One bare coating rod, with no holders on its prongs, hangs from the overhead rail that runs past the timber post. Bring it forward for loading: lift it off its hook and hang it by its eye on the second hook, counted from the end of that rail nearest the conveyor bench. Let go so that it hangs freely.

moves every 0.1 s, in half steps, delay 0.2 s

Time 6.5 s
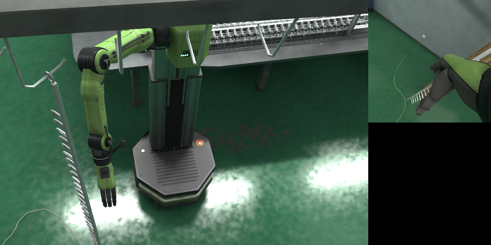C556 R458903437500600500520500402096t515488623i521606624m504606625r487607622e445801510

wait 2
Ri501500500r500489501
Ri502500500m501500500r500458494
Ri502500500m502500500r502437467
Rm502500500r503449447
Rr502478457
Rr501496479
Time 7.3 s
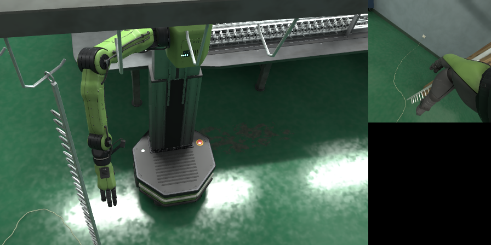C556 R458903437500600500520500402096t515488623i523605624m505606625r488563613e445801510

Rr500499493
Rt500501500i501498501m500499500r500500495
R500494502496498501500t500509501i500488501m500491500
R499486506489496504500t500511501i500486501m500488500
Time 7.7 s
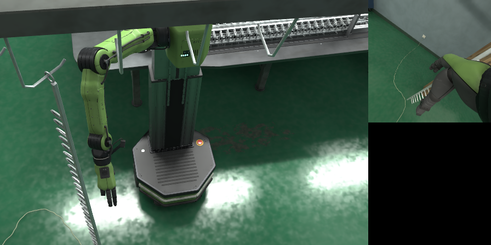C556 R458903437500600500520500402096t515488623i523606624m506606625r490539569e445801510

R496474511479492508500t500514501i500488500m500488500
R491462516471490511500t500512500i500490499m500488500
R483452517468490514500t500513500i500489500m500488500
R479446518466490514500t500513500i500488500m500488500
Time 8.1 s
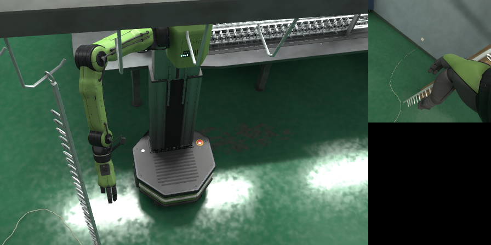C556 R457899438496599489524490403075t515501624i523590626m506593625r490540566e438799516

R478444516466492516500t500506500i500495500m500489500
R476444514466496516500t500503500i500495500m500495500
R476444512467498518500t500503500m500496500
R476442512467498518500
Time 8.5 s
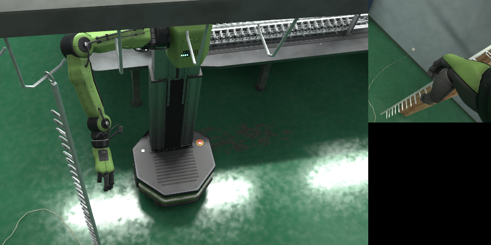C556 R453889441488594467531472409051t515514624i523579625m506580625r490540566e427800526

R477442510469498519500m500497500
R479442510469500519500t500509499i500495499m500495499r500500498
R481442507471504521500t500501500i501500500m501500500r501500500
R485444505471504521500i500501500m500502500r500500501
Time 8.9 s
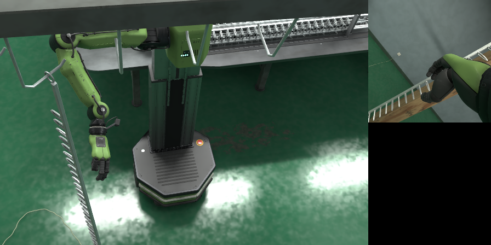C556 R447874443475578443538454420044t515517624i523576625m506575625r490540566e410815544

R488444502473506521500r500500501
R492444501475506520500m500501500
R494444499477508520500
R497444494477508520500
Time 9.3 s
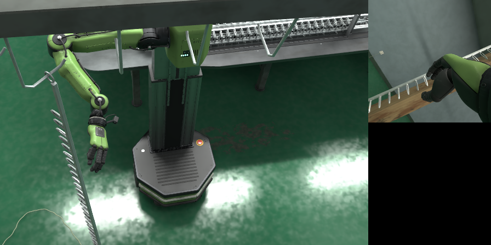C556 R443863443464563431542445428043t515518624i524576625m506576625r490540566e405830551

R501442492479508520500
R505440491481510519500
R506436489483512521500
R510432486485510521500
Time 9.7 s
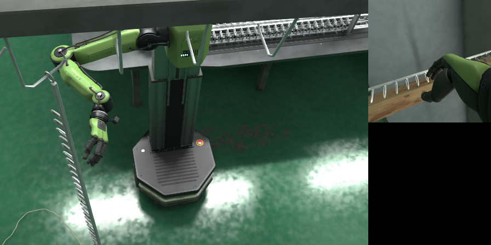C556 R442850442452545425546440435044t515518624i523576625m506576625r490540566e407852551

R509426484487510520500
R511422484489512520500
R511418482491512520500
R513414482493510521500
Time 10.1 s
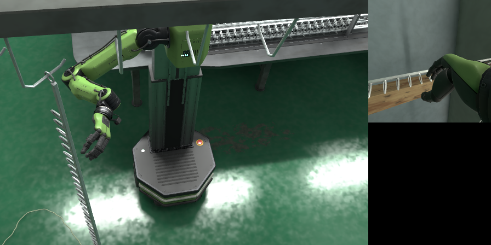C556 R443835440441529425550440437044t515518624i523576625m506576625r490540566e418871541

R513410482496510523500
R513404484498510523500
R513400482500508522500
R515396481502506522500
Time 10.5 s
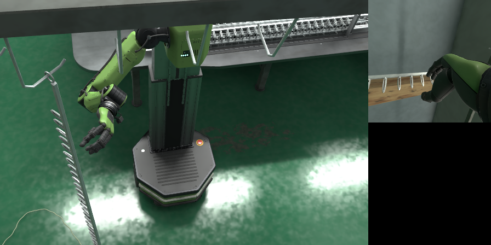C556 R445817436432516429554445436044t515517624i523576625m506576625r490540566e435877522

R515394481504504522500
R515392483506504523500
R516394485508502523500
R514394486510500523500
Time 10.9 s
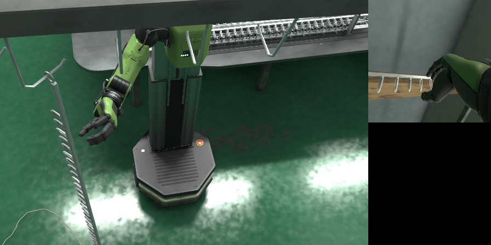C556 R449792431426505433559457432044t515517624i523576625m506576625r490540566e456862501

R512394486510500523500
R512392486510498525500
R510392488510498525500
R511392492510496525500
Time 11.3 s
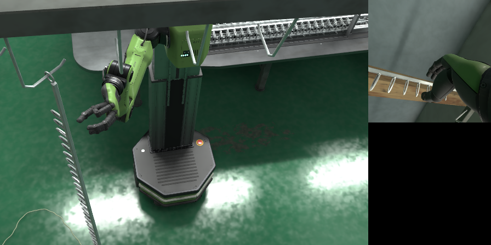C556 R451772428426499433564470429044t515517624i523576625m506576625r490540566e466846494

R509396494510496525500
R510402496510494525500
R508420499508496521500
R506444501504496513500
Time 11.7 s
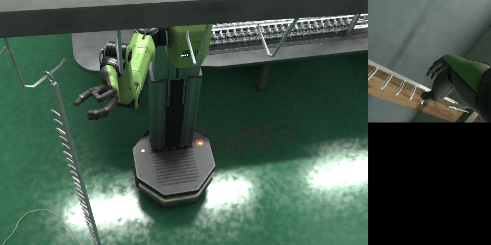C556 R453746426429490430570491429044t515517624i523576625m506576625r490540566e475816494

R504470499501498508500
R504488497
hold
hold
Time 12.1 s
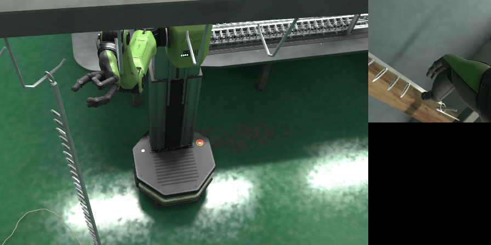C556 R454736426431486429572500431044t515517624i523576625m506576625r490540566e476808496

hold
hold
R500498502
R500488500e500488500
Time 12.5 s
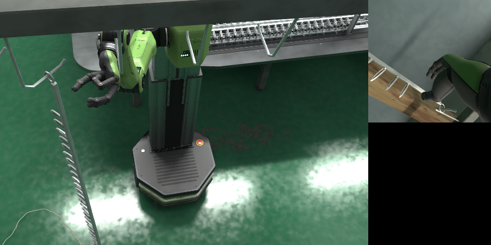C556 R454735425432486428572500431044t515517624i523576625m506576625r490540566e476807496

R500474500e500472500
R502462502e500462500
R502464502e500464500
R502476500e500476500
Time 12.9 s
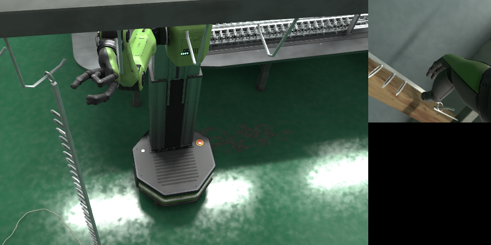C556 R454730425432486428572500431044t515517624i523576625m506576625r490540566e476802496

hold
hold
hold
hold
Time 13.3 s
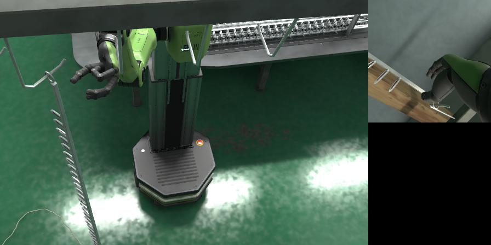C556 R454727425432486428572500431044t515517624i523576625m506576625r490540566e476799496

hold
R492500487t500503500i500499500m500499500
R483502468502502500500t500508499i500497500m500497499r500500499
R472504454t500503500i500499500m500499500r500501500
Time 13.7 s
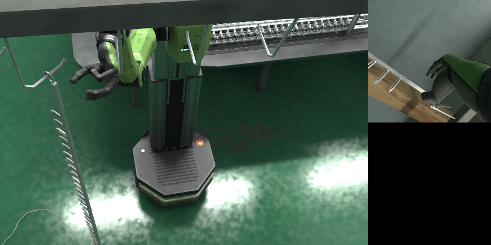C556 R454727424431486429572500431043t515518624i523576625m506576625r490540566e476799496

R467504451500502500500t501510498i500495499m500495499r500500498
R468504457498502500500t500501500i500497500m500498500r500500501
R474502466498502500500t500502500i500496500m500496500
R482498477i500497501m500497501r500500501
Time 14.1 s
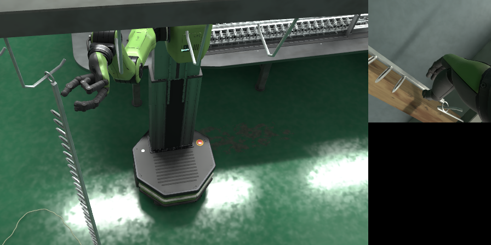C556 R447729414430487430571500429030t516526623i523571625m506572624r490540565e473795498

R489498486500500502500m500496501
R495498493t500506499i500497499m500498499r500500499
R499500496500500500500t500501501i500499500m500499500r500500499
Rt500504499i500496499m500497499
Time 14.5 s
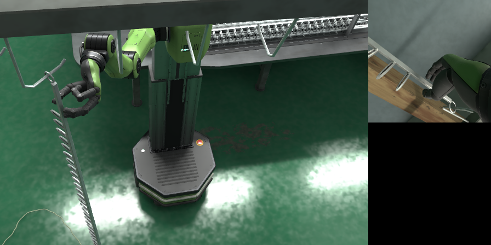C556 R444728411429486431570500429028t515525624i523569626m506569625r490540566e472792499

Rt500497501i500501501m500501501r500500501
Ri500501500m500500501r500500501
hold
R502498502t500499500
hold
Rm500500499
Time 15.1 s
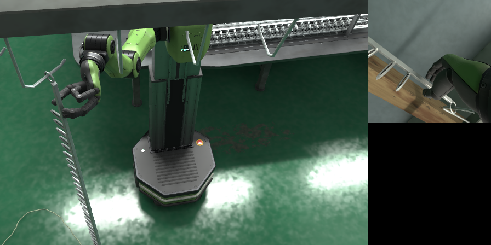C556 R444728411429486431570500429027t515526624i523568625m506568626r490540566e472792499

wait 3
Rt500505500i500496500m500496500
hold
Ri500496500m500496500
Rt500504500i500496500m500496500
Rt500504500i500496500m500496500
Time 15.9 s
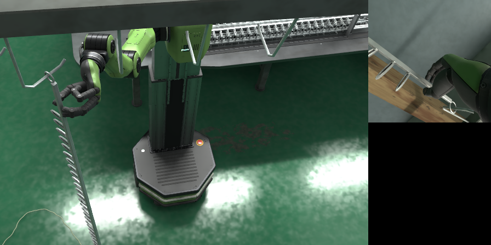C556 R444728411429486431570500429020t515530624i523564625m506564625r490540566e472791499

Rt500504500i500496500m500496500
Rt500504500i500495500m500496500
Rt500504500i500496500m500496500
Rt499500500i500495500m500495500
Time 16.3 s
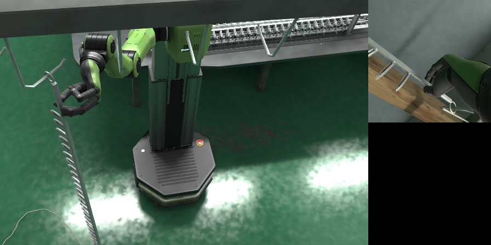C556 R444728411429486431570500429010t515534624i523559625m506559625r490540566e472791499

Rt500505498i500498499m500498499r500500499
Rt501514495i499495498m499495497r500500497
Rt502524491i498492496m499493495
Rt502523491i498491496m499492496r500500497
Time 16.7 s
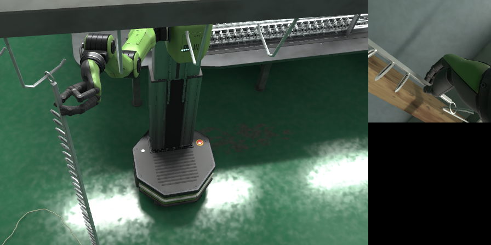C556 R444728411429486431570500429008t515535624i524557625m506557625r490540565e472791499

Ri498489496m500490496r500500497
hold
Rm500490495r500500497
hold
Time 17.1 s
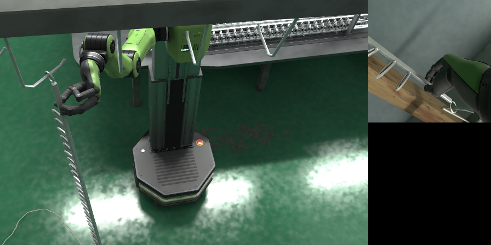C556 R444728411429486431570500429006t515537624i524558625m507558625r490540561e472791499

R500494502r500501497
R502486502500498500500
R507484505
R513486514r500501498
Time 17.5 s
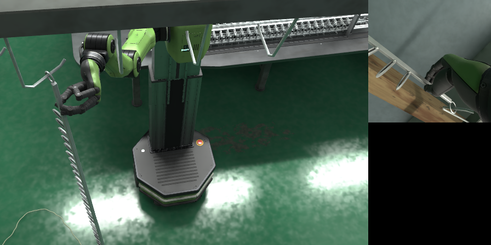C556 R444728410430487430571500429006t516537624i524558625m507558625r490541558e472790500

R517492519
R520494525500498500500
R521494531
R524490536498498500500
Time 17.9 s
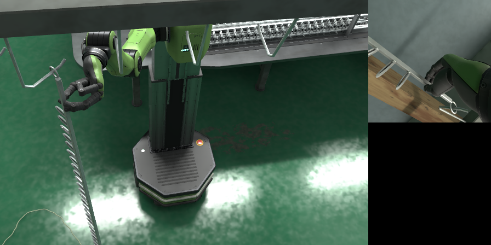C556 R446726413430486429571500430006t516537624i524558625m507557625r490542556e473790500

R529488542498496500500
R537486549500496500500
R540488556500496500500
R543492560500494500500
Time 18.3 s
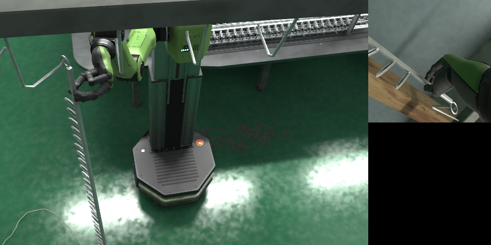C556 R452725420432486428573500431006t516537624i524558625m507557625r490542556e475794498

R545496563500494500500
R548498567500494500500
R550498567500492500500
R556498566500490500500
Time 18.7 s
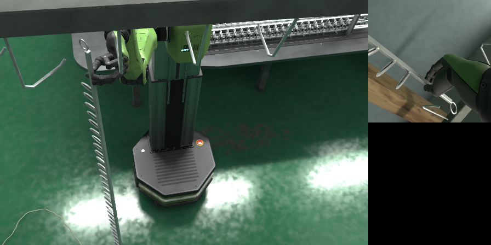C556 R462724433435486425575500434006t516537624i524558625m507557625r490542556e479797496

R563498562500488500500
R566496556500488500500
R569496547500486500500
R572498541500486500500
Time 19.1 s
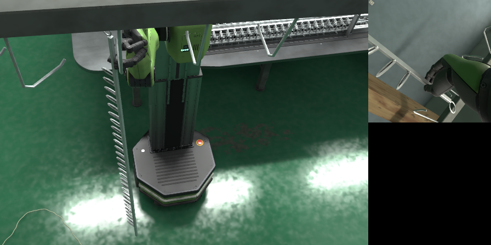C556 R476724447442486420581500441006t516537624i524558625m507558625r490542556e487798496

R572498532500486500500
R571496526500486500500
R570496521500486500500
R568498517500486500500
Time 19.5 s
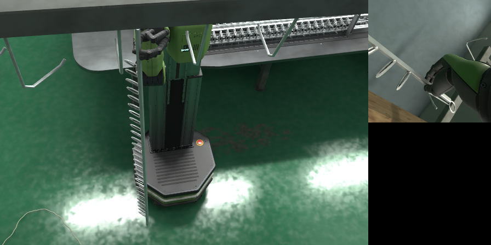C556 R492724454451486414587500450006t516537624i524558625m507558625r490542556e497797497

R563498512500488500500
R558498506500488500500
R553498501500490500500t501520492m498489495r500501500
R548498498500490500500
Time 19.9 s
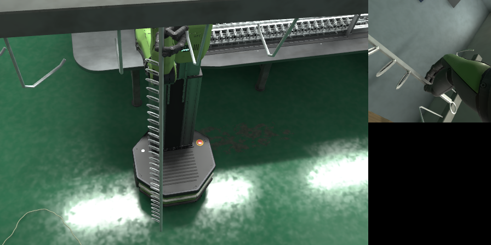C556 R506724456459486410591500459006t516537624i524558625m507558625r490542556e504796498

R544498495500492500500
R539498493500492500500
R535498494500494500500
R530498495500494500500
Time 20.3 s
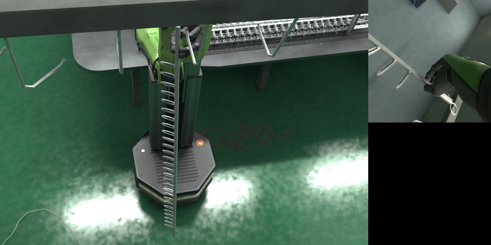C556 R514724455464486408593500464006t516537624i524558626m505557625r490543556e508797499

R524498496
R518498497498496500500
R512498498
hold
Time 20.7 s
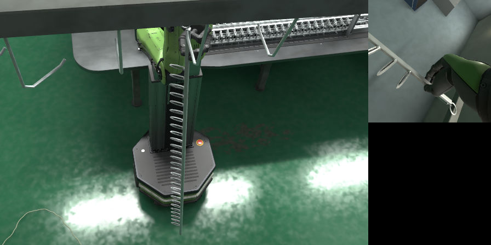C556 R520724453468486406594500467006t516537624i524558625m505557625r490543556e512797500

hold
hold
hold
Rt501519493i498488495
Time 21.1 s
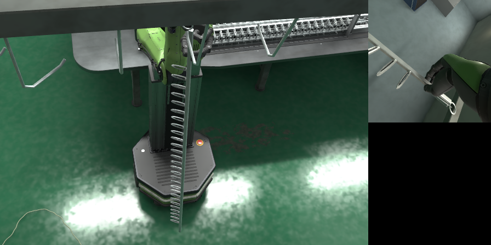C556 R521724453468486406595500468006t516537624i524558625m505557625r490543556e512797500

R501498504
hold
hold
hold
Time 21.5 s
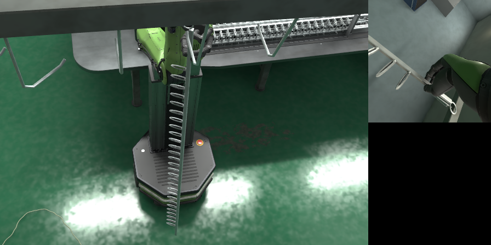C556 R521724453468486406595500468006t516536624i524557625m505557625r490543556e512797500

R499498494
R497498484500502500500
R496498478
R497498480
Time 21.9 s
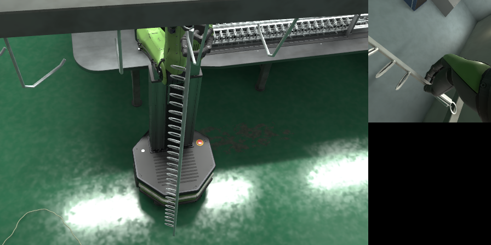C556 R521724451467486407594500467006t516536624i524557625m505557625r490543556e512798500

R501500482
R503502483500500500500
R505504483
R505506483
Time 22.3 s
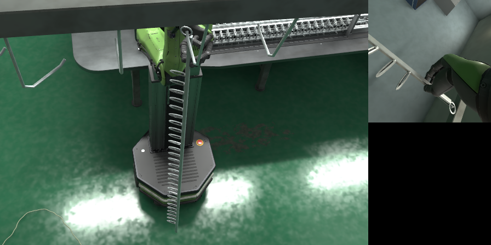C556 R521724447467486407594500466006t516536624i524557625m505557625r490543556e511798499

R505504483
R503502483
R503502483t500520492m500491495
R505500483
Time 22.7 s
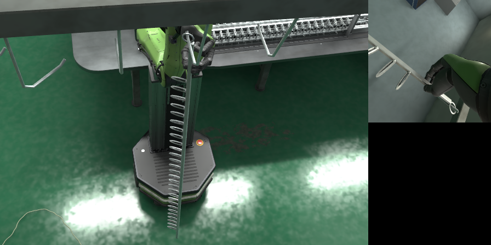C556 R522725443467486407594500466006t516536624i524557625m505557625r490543556e511799499

R505502483500500500500
R505502483
R505506483
R504508485
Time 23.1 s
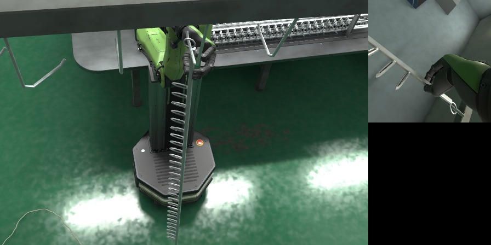C556 R522726438466486407594500466006t516536624i524557625m506557625r490543556e511800499

R501506492
R500504500
hold
R501500504
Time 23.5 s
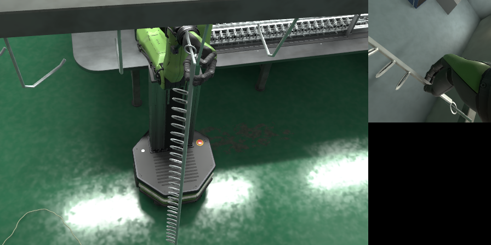C556 R523728436466486407594500466006t516537624i524557625m506557625r490543556e511802498

hold
hold
R500502500500500500500t500515495i498491497m500493497
Rt500505499i499497499m500497499
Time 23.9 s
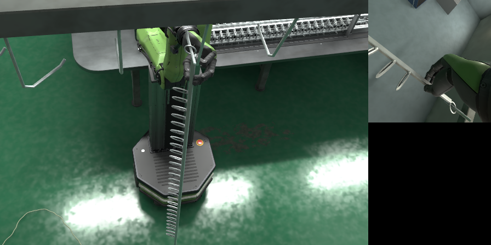C556 R523728436466486407594500466006t516536624i524557625m506557625r490543556e511802498

Rt500499500i500501500m500501500
Rt500498500i500502500m500502500
Rt500497500i500503500m500503500
Rt500497500i500504500m500504500
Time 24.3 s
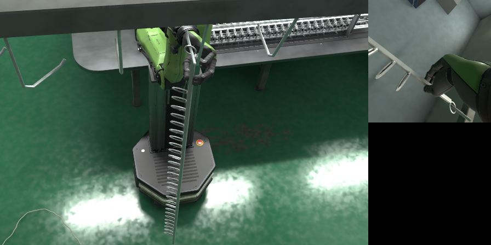C556 R523728436466486407594500466009t515534624i524558625m506558625r490543556e511802498

Rt500493500i500508500m500507500r500498504
Rm500506500r500497506
Rr500497507
R500498500m500502500r500499506
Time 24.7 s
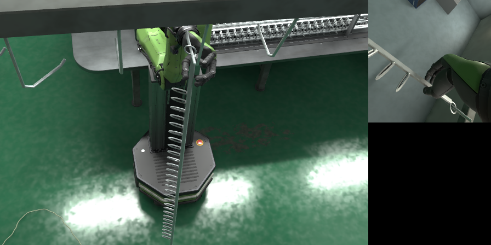C556 R523728436466486407594500466020t515529624i524565625m506564625r490542558e511802498

Rt500497500i499503500m500504500
R503500508t500491500i499509500m500510500
R507500517500498500500t500491500
R512500533496496501500i500506500
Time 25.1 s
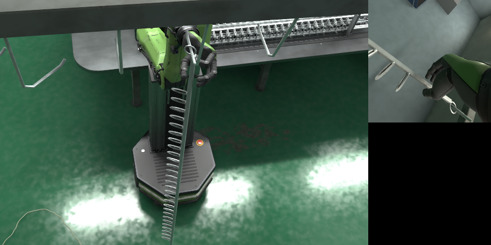C556 R523728437466486407594500466032t515524624i524570625m506571625r490540565e511802498

R516500548492494503500
R523502561487492504500
R524502567483492505500
R523504565483492505500r500500501
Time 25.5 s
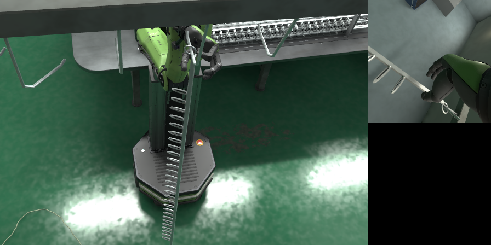C556 R526728444470482406595500469044t515518624i523576625m506577625r490540565e513804498

R520502559483492505500
R516502546487494504500
R509500531492496501500
R505500515496498501500
